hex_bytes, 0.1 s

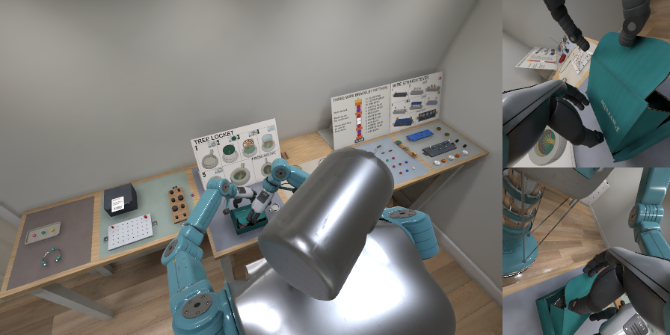R 32 832 488, -9 99 14, -64 5 -76, 61, tips 15 9 125, 21 84 125, 4 85 126. L -31 906 586, -5 99 13, -92 1 -40, 59, tips 15 -10 125, 21 -84 125, 4 -84 125. Base. Camera 966, 0 75 66, 100 0 0

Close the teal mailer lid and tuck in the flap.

80B7FF8027FB7B77DA5E880080080080080080080080080080080080080080080061C800800800800800800800800800800800800
